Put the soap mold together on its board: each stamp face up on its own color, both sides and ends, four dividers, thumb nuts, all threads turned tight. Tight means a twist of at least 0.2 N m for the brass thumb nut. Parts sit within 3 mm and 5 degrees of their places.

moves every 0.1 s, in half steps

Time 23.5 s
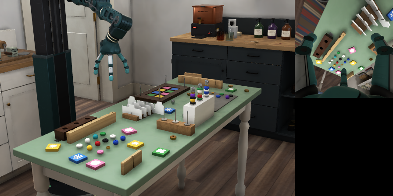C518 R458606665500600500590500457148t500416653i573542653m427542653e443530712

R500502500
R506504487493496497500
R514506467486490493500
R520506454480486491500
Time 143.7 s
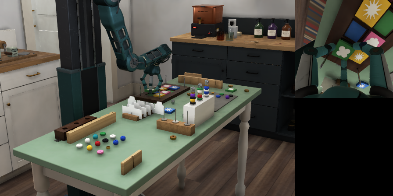C518 R503653759493600504583508444054t500466652i531518652m469518652e472601703

Ri488496497m512496497
Ri488496497m512496497
Ri488496497m512496497
Ri488496497m512496497
Ri488496497m512496497
Ri488496497m512497497
R499504501i488496497m512497497
Ri488496497m512497497
Ri488496497m512497497
Ri488496497m512497497
Ri488496497m512497497
Ri488496497m512497497
Ri488496497m512497497
Ri488496497m512497497
Ri488496497m512497497
Ri488496497m512497497
Ri488496497m512497497
Ri488496497m512497497
R499506501i488496497m512497497
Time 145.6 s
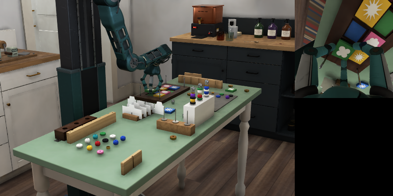C518 R503653759493600504583508444054t500466652i531518652m469518652e472601703

R499512499i488496497m512497497
R499516499i488496497m513497497
R499518501500502500500i488496497m513497497
R499514501i488496497m513497497
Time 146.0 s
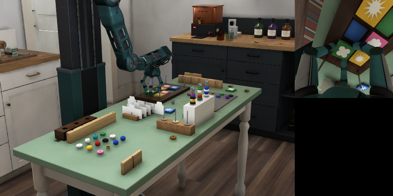C518 R503656759493600504582508444054t500466652i531518652m469518652e472601703

R499510501t500504499i488496497m513497497
Ri488497497m513497497
R497506500i489497497m512497497
Ri489497497m512497497
Ri489497497m512497497
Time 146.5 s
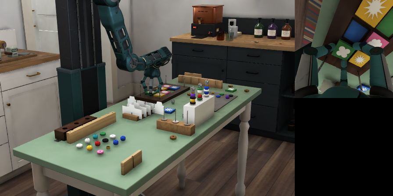C518 R503657759493600505582508443054t500466652i531518652m469518652e472601702

Ri489497497m512497497
Ri489497497m512497497
Ri489497497m512497497
Rt500504498i489497497m512497497
Ri489497497m512497497
R499502501500500500500i489497497m512497497
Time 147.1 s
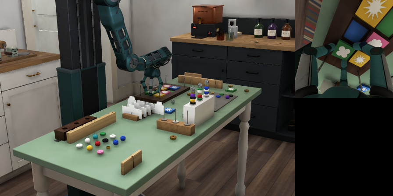C518 R503657759493600505582508444054t500466651i531518652m469518652e472601702

Ri489497498m512497497
Ri488497497m513497497
Ri488497497m512497497
Ri488497497m513497497
Rt500504499i487497497m512497497
Ri488497497m512497497
Ri488497497m512497497
Rt500503499i491498498m509498498
R499504501t500501500i497499500m503499500
Rt500499500i501500500m499500500
R497506500t500499500i501501500m499501500
Rt500498500i502501500m498501500
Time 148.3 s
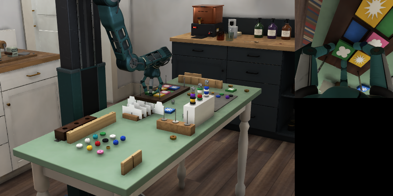C518 R503657759493600505582508444057t500465651i532519652m468519652e472601702

hold
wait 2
Rm498501500
hold
R499504501497500500500i502501501
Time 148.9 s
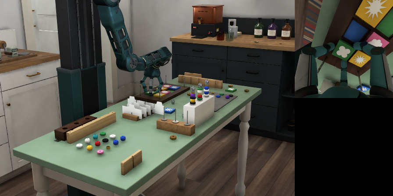C518 R503657759493600505582508444059t500464651i533519651m467519651e472601702

R499500501494500494500m498501501
R497496503493500487500
R494494503490498485500t500498500m500500501
R496492502490500485500
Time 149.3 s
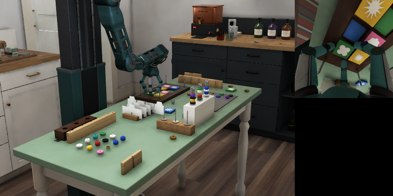C518 R503656759501600499583499444061t500463651i534520652m465520652e470601703

R500494500491500486500t500497501
R504498498494500489500
R506500497496500493500
R503502497496500496500
